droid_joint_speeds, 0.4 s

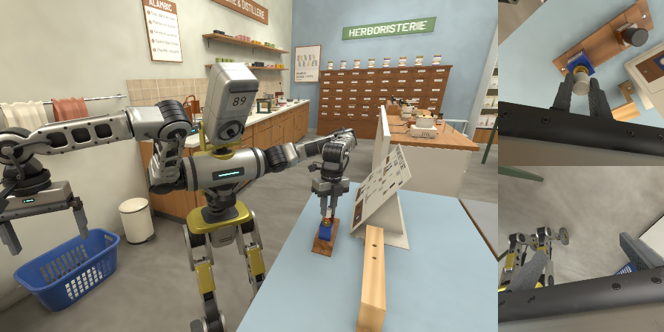R joints 139 -12 100 100 43 85 99, 306 -460 253, 0 0 -100, 0 -100 0, 110. L joints 136 74 -119 130 109 -94 48, 311 282 132, 0 0 -100, 11 99 0, 23. Torso joints 346. Base. Camera 855 -219 563, -87 35 -35, 38 92 -3

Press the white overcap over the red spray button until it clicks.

[0.00, 0.00, 0.00, 0.00, 0.00, 0.00, 0.00, 0.00, -0.12, 0.03, -0.05, 0.05, -0.14, 0.10, 0.01, 0.87, 0.000, 0.000, 0.000, 0.000]
